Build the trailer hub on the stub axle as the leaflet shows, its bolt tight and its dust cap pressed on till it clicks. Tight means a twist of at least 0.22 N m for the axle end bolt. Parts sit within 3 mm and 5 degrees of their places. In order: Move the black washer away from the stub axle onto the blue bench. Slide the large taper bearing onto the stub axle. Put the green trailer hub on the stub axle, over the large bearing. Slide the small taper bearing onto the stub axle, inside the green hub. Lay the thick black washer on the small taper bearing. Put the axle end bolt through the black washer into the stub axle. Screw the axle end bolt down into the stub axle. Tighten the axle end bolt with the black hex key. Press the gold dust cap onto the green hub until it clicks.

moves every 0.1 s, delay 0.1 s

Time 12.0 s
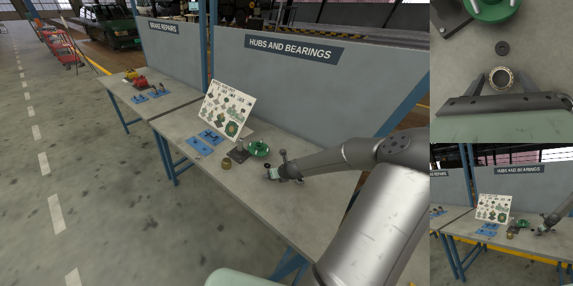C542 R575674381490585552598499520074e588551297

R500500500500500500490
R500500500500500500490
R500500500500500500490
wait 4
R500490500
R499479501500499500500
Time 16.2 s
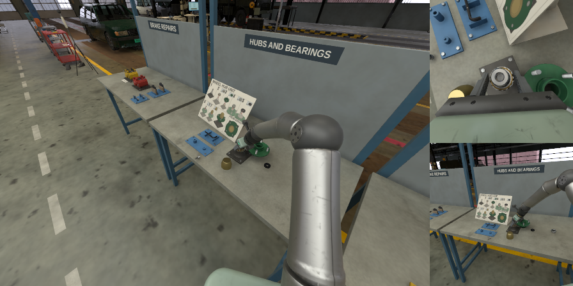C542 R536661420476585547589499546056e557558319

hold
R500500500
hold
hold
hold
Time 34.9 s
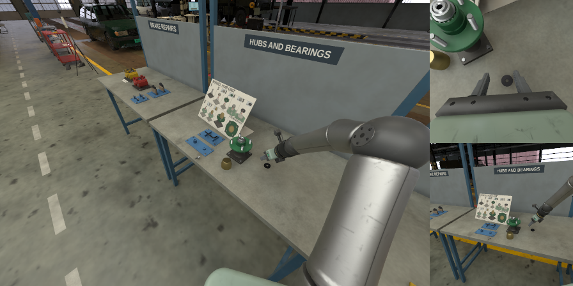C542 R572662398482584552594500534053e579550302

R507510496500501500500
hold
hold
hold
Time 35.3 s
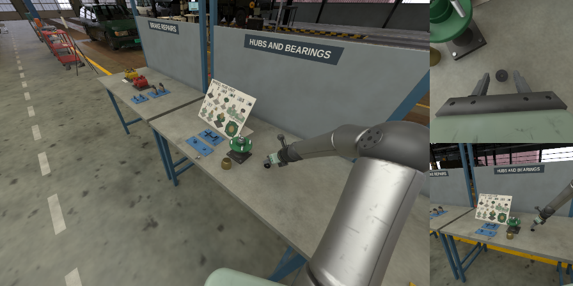C542 R574664397482583552594500533053e582551302

R499506502
R498512504
R498518505
R498519504
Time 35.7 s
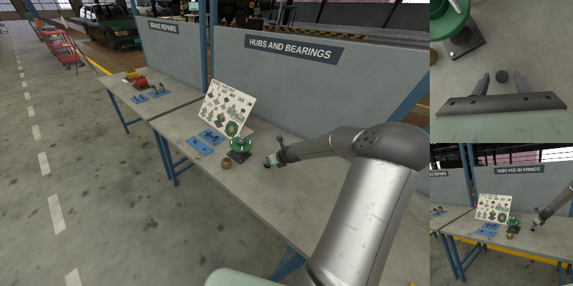C542 R573669398482584552594500533053e583554305

R498516503
R499510502
hold
R501501500
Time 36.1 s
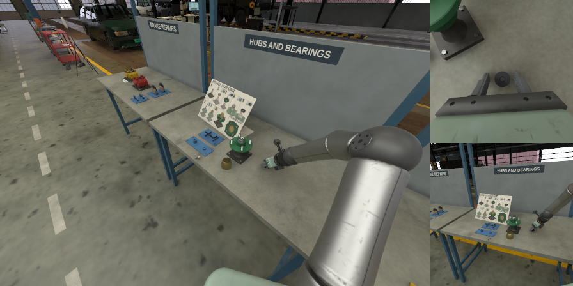C542 R573674399482584552594500533053e585558308

R501500500500500501460
R500500500500500501460
R500500500500500500460
R500500500500500500490
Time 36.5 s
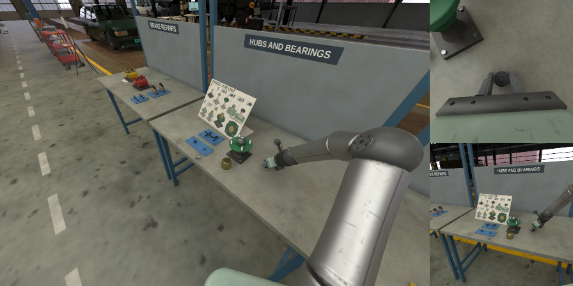C542 R573674399481583552594500533035e585558307

R500500500500500500490
R500500500500500500490
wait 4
R504490497
R506479496500499500500
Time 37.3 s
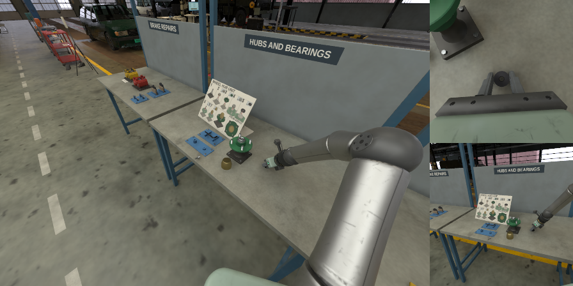C542 R573673399481583552594500533035e585557306

R503465498500498500500
R495457503499497500500
R482457510499496500500
R472462516500497500500
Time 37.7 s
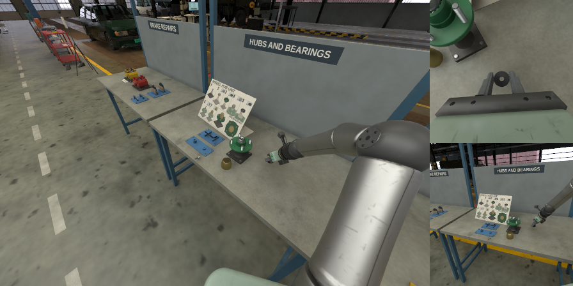C542 R573660399480584551593501536035e579550302

R465469521500497500500e473491503
R461474523500497500500
R460478524500497500500
R459480524501497500500
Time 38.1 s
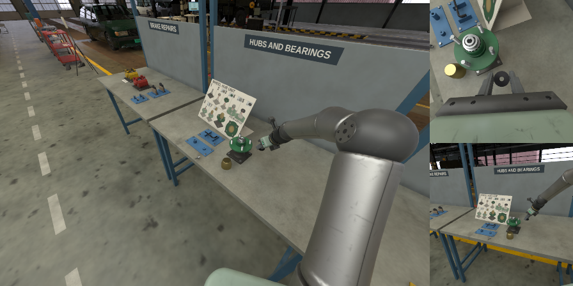C542 R559645407477584550591501540035e566545303

R459484524501497500500
R461489523500498500500
R471497517500498500500
R482505510501498500500
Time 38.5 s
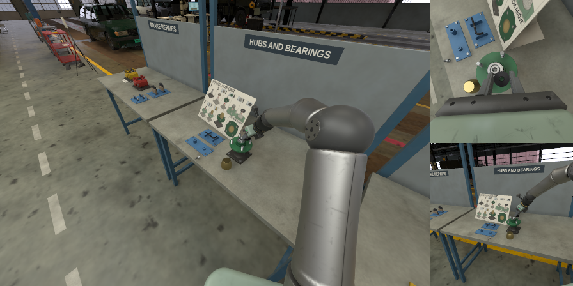C542 R541638418475584549590501544035e555547309

R493506505
hold
hold
hold
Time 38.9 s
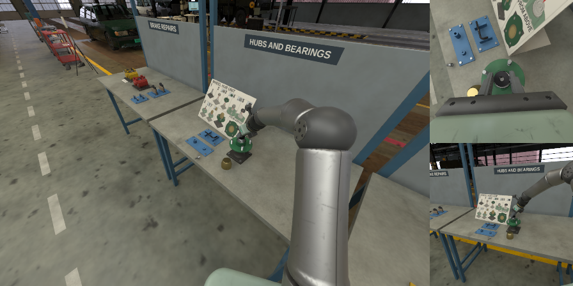C542 R536639420474583549589500546035e553549311

R501503499
R501505499499500500500
R501506500
R500505500
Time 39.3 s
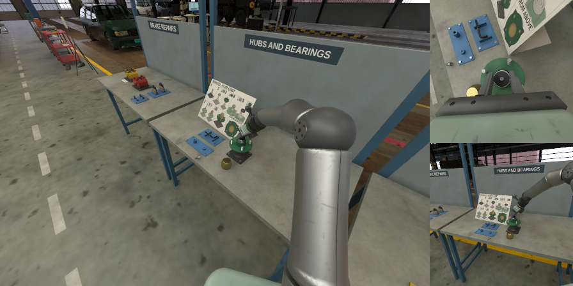C542 R536641420474584548589501546035e553549312

hold
R500501500
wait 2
R500500500500500500513
hold
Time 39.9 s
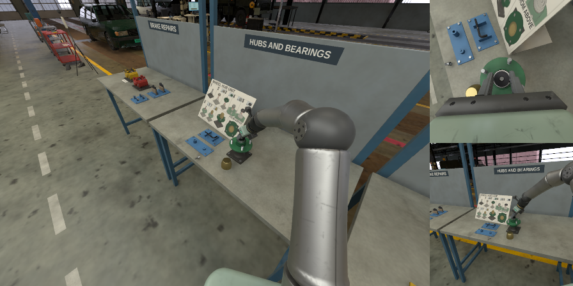C542 R536642420474584548589501546035e553550312

hold
hold
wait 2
R498491499499495499500
R493483499497488497486
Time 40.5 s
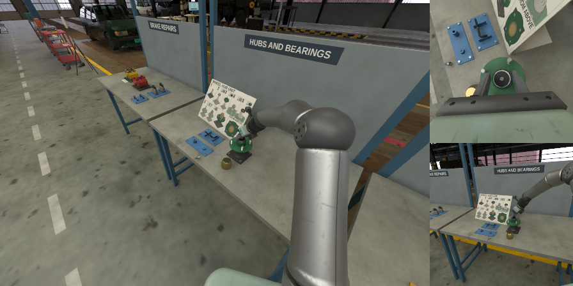C542 R536640420473584547587500549048e554550312

R479487497496477494500
R463498495494467492500
R453509494494463493500e495524522
R449518494495464496500
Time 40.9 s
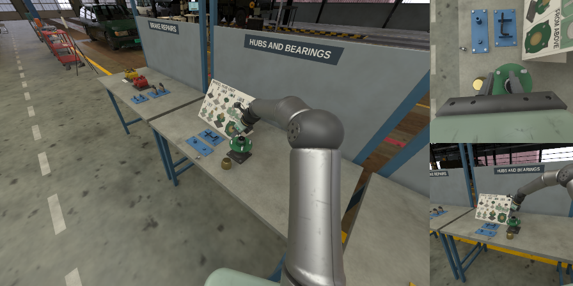C542 R524638418467590530563498578034e552553315

R450522494496466499500
R450524494497467501500
R451525494498468503500
R452527494499469505500
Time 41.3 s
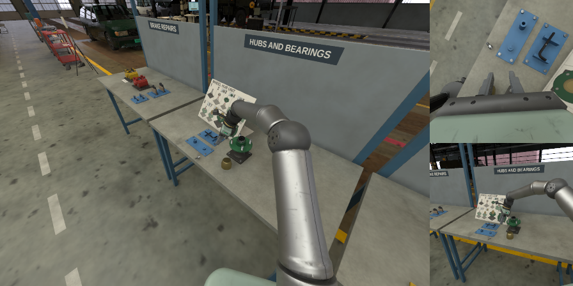C542 R499649415458591501508502600034e545572330

R453528494499469508500
R457528494499470509500
R469526495500476508500
R482520496501484506500
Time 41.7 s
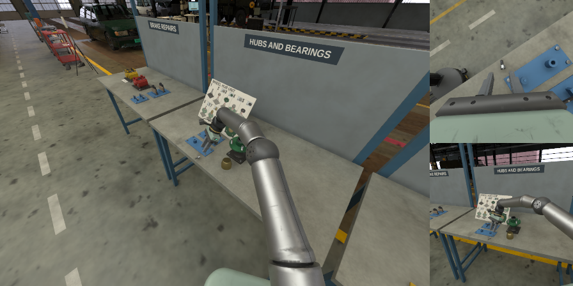C542 R481661412452585480465502594034e535596338

R493510498501492503500
R498503500500497501500
hold
hold
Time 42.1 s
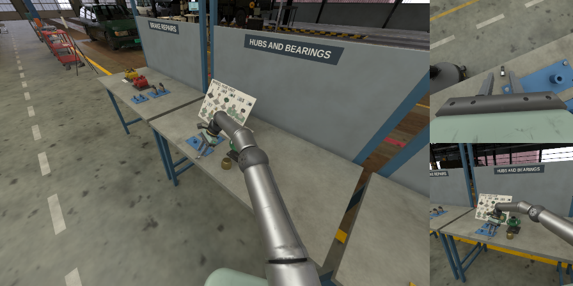C542 R479664412451584477457500590034e532602340

R499506500500502500500
R497513501500503500500
R497517501
R496518499500502500500
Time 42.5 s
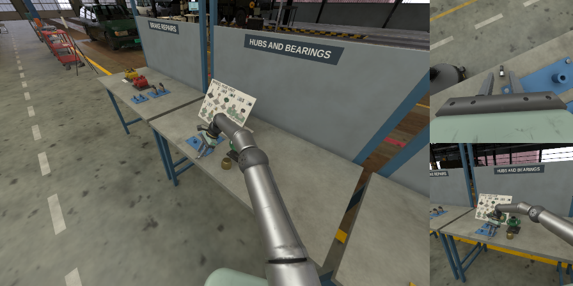C542 R478669412450584478460500591034e532604340

R497515499
R499510500
R499505500
hold
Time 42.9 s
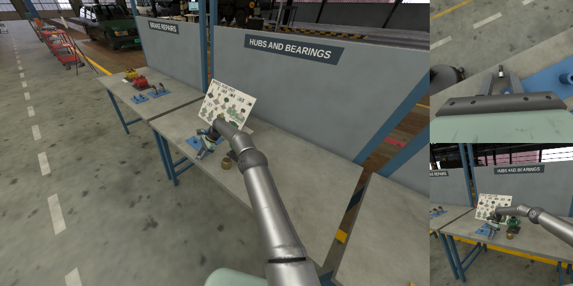C542 R477674412450584479461500592034e533605340

R500499500500500500466
R500500500
hold
hold
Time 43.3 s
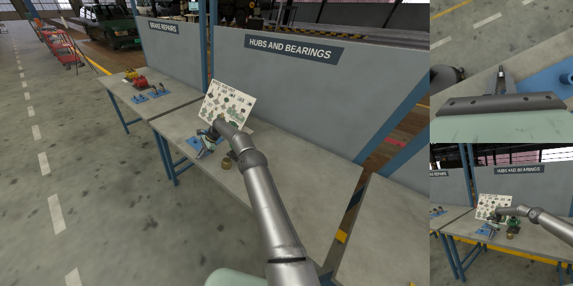C542 R477674412450584479461500592015e532605340

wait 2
R501490500503498499500
R503479501508496498500
R510467503517491496500
R520460505525487492500
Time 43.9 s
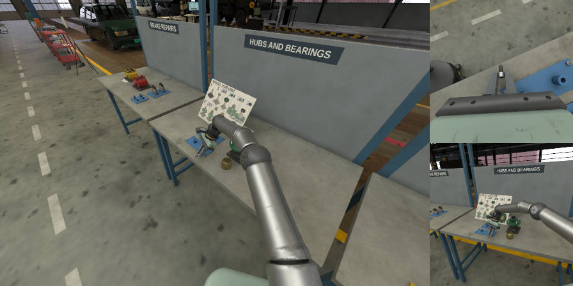C542 R479665412454588487454489588015e536592337

R529459505528484489500
R537463504528483488500e521441472
R542469505526484487500e522449471
R545471504524484486500
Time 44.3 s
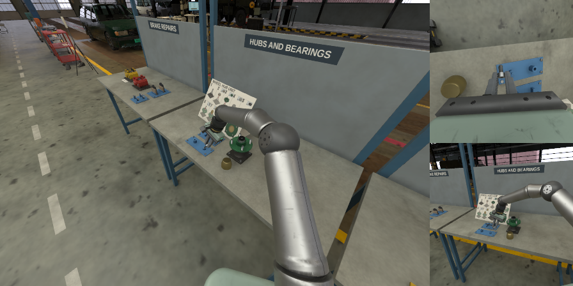C542 R495649415470594517430466563015e544565325

R546475504523485485500
R548477504522486484500
R550478504521486482500
R550480505521486480500
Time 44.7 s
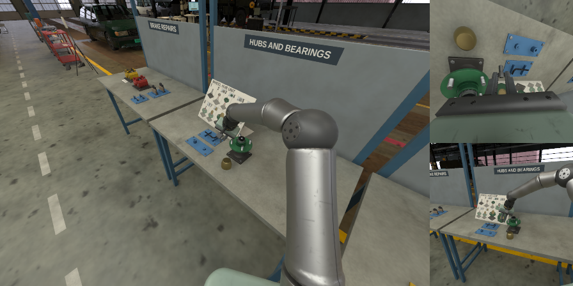C542 R516638417486588545411469533015e550549312

R549484505521486478500
R546488504520487478500
R532496503516490482500
R517503502510494487500
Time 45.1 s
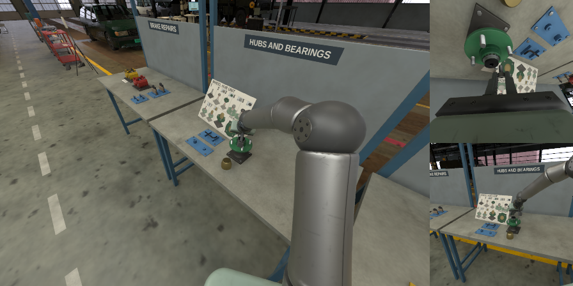C542 R535633419500574567401493508015e545542303

R506504501505497493500
hold
hold
R500500501
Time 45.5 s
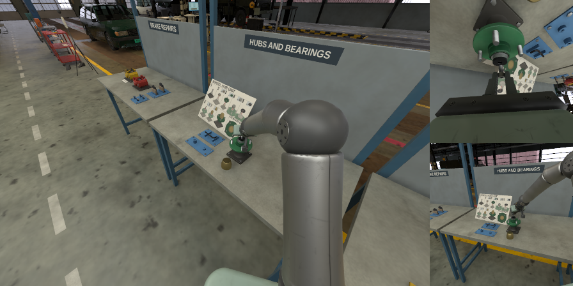C542 R537634419503571571400499505015e540541303

hold
R501503500
R501506500
R500507501
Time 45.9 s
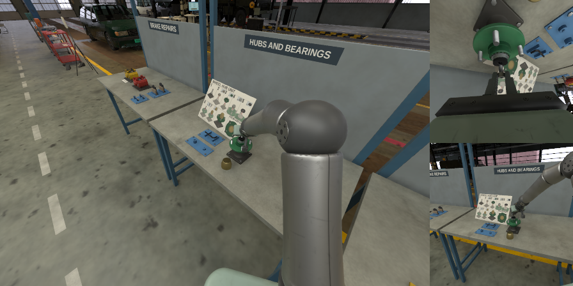C542 R537635419503571571400499505015e540542303

R500506500
R500506500
R500506500
R500506500
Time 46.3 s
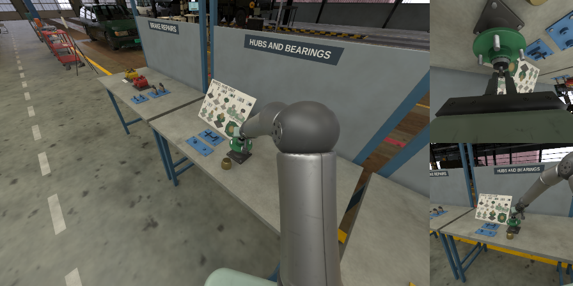C542 R537638419503571571400499505015e538543304

R500505500
R500503500
hold
hold
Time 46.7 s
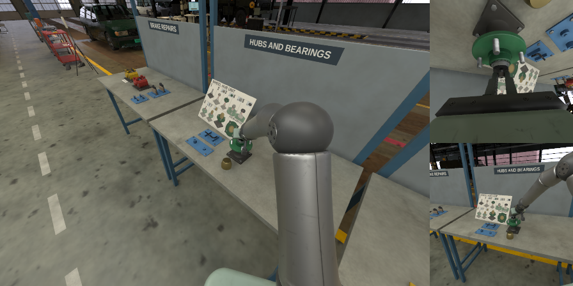C542 R537640419502571571400499505015e537544305

R501501500500500500511
hold
hold
hold
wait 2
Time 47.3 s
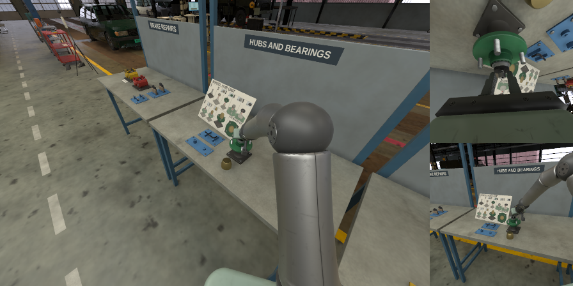C542 R537640419503571571400499505026e537544305

R500499501495500499500
R500497502489500499500
R502497502486500500500
R500499500484500501500
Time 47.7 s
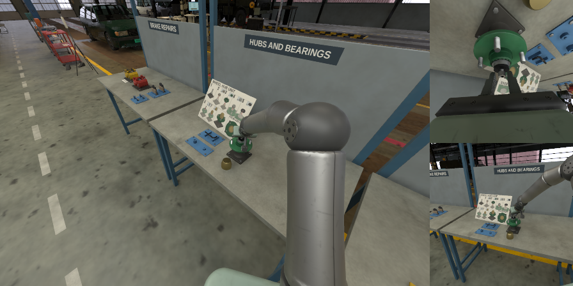C542 R537639420503578563400500505026e545544307

R499501499478500501500
R500502499473500502500
R500503499471500502500
R500503498471500502500
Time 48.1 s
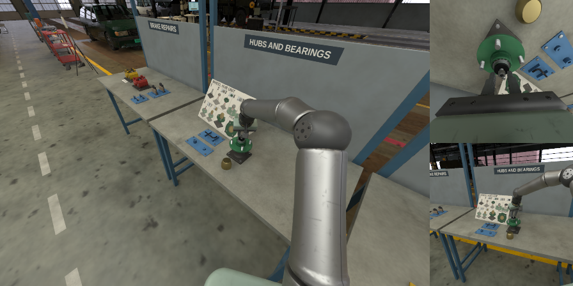C542 R537639419502595532400500505026e555553315

R499503498476500501500
R500502498484500500500
R500500498492500500500
hold
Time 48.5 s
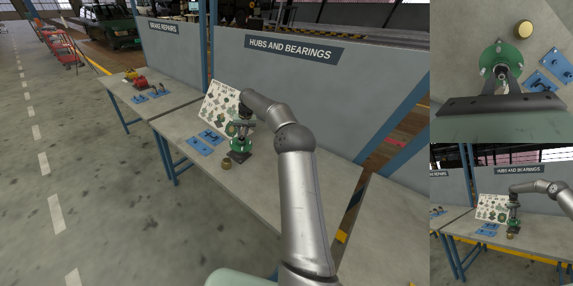C542 R537640419500600500400500505026e552573329

hold
hold
R500500500500500500474
R500500500500504500500
R500501500500522500500
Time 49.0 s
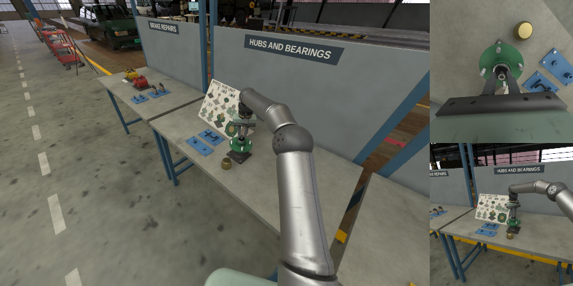C542 R537640419500600500400500504015e552573330

R500501500500542500500
R500501500500550500500
R501501500500551500500
R501501500500552500500
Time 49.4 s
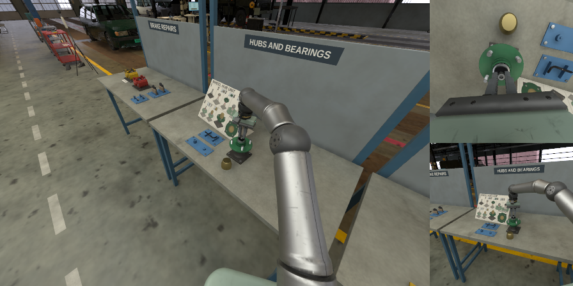C542 R537640419500600500422500563015e549572329

R501501500500552500500
R501501500500552500500
R501501500500552500500
R501501500500551500500
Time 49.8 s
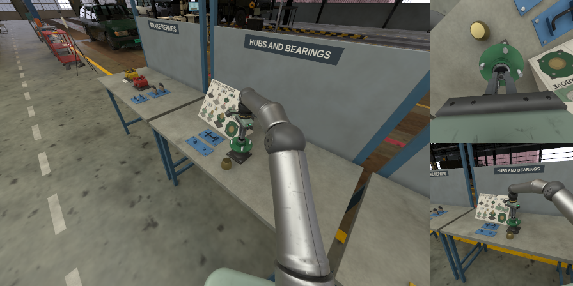C542 R537640419500600500492500600015e545571329

R501501500500551500500
R501501500500552500500e496501500
R501501500500548500511
R501501500499529500500
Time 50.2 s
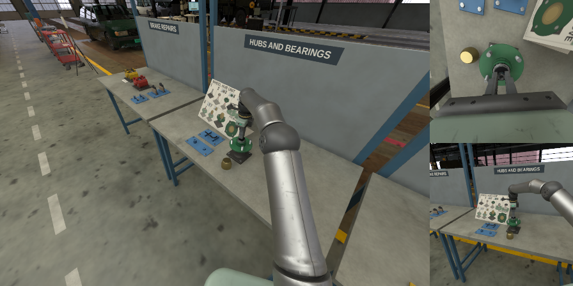C542 R537640419500600500565500576017e542571329

R499500500500510500500
hold
R500499500500496500500
R500500500500477500500
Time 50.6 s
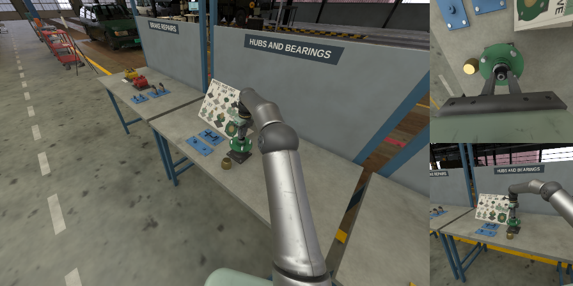C542 R537640419500600500576500564026e542571329

R500500500500458500500
R500499500500450500500
R501500500500449500500
R500501500500449500500
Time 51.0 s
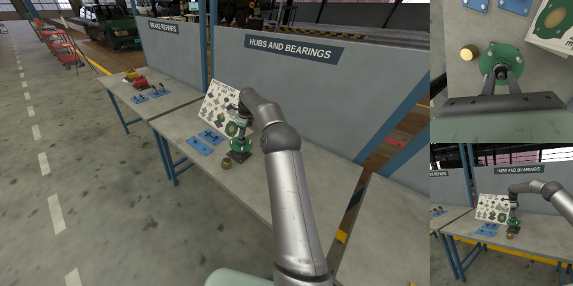C542 R537640419500600500524500597026e545571329

R500500500500449500500
R500500500500449500500
R500500500500448500500
R500500500500448500500
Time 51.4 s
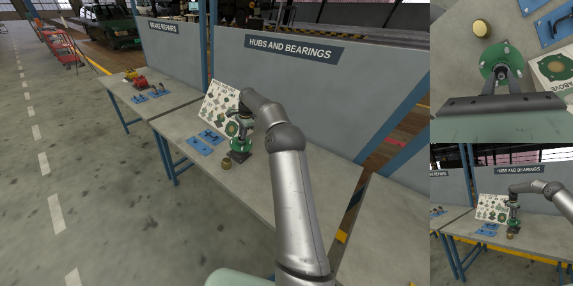C542 R537640419500600500456500590026e547571329

R500500500500449500500
R500500500500449500500e510504502
R500500500500449500500
R500500500500449500500
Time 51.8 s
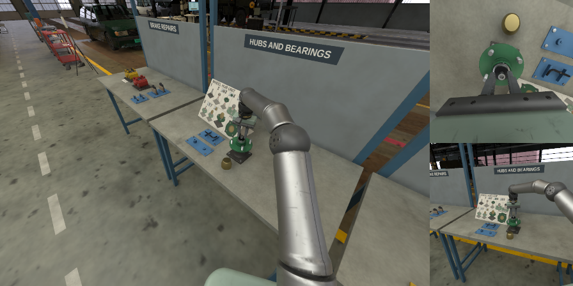C542 R537640419500600500402500522026e551573330

R499500500500448500500
R500501500500448500500
R501500500500449500500
R500500500500449500500
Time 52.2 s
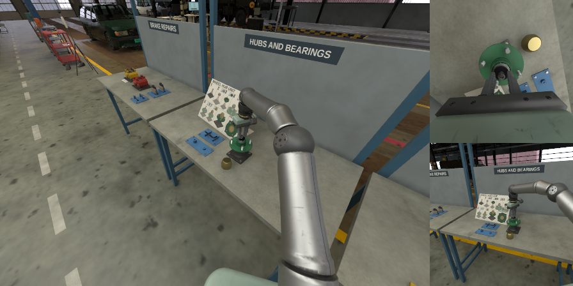C542 R537640419500600500416500445026e554574330

R500500500500449500500
R500500500500449500500
R500500500500448500500e508505502
R500500500500448500500
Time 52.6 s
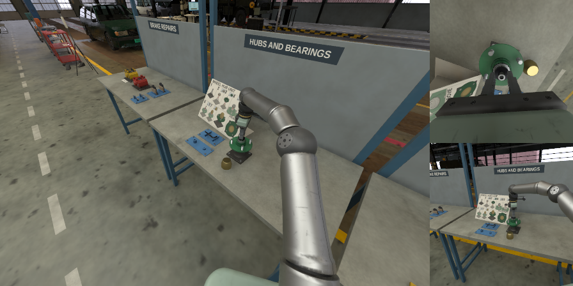C542 R537640419500600500480500402026e557576331

R500500500501449500500
R499500500500449500500
R500500500500452500500
R501501500500471500500
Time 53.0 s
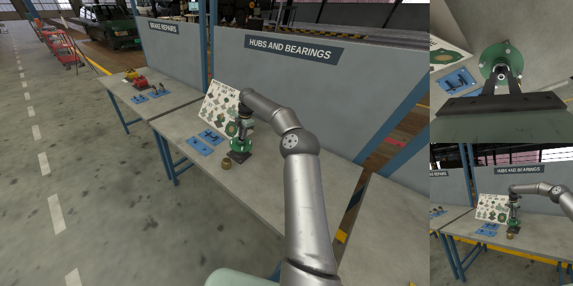C542 R537640419500600500556500417026e559578331

R500500500500491500500
hold
R500500500500500500474
hold
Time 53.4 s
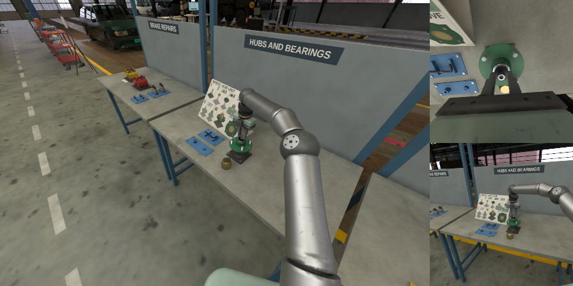C542 R537641419500600500569500428026e559578331

hold
hold
R500499500500504500500
R500499500500522500500
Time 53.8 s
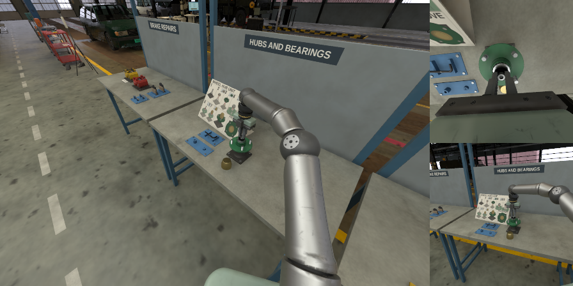C542 R537641419500600500569500428015e559578331

R500500500500542500500e497497498
R500500500500550500500
R500500500500551500500
R500500500500551499500
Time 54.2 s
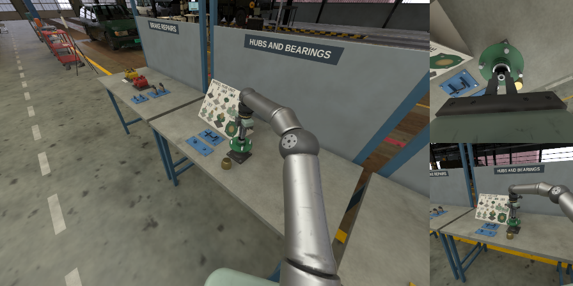C542 R537640419500600500522500403015e558577331

R500500500500551499500
R500500500500551500500e497497499
R500500500500551500500
R500500500500552500500
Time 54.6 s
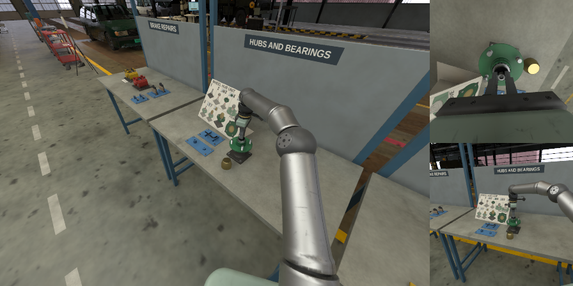C542 R537641419500600500438500421015e555575330

R500500500500552500500
R500500500500551500500
R500500500500551500500
R500500500500552500500
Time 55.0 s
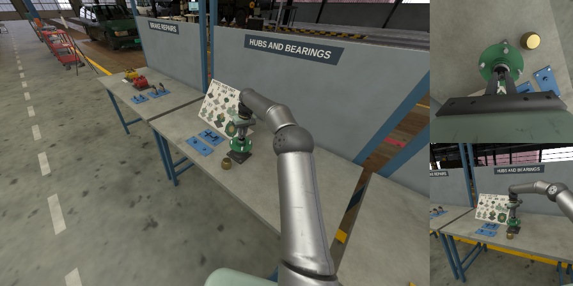C542 R537641419500600500402500479015e552573330

R500500500500551500500
R500500500500551500500e496499500
R500500500500552500500
R501500500500552500500
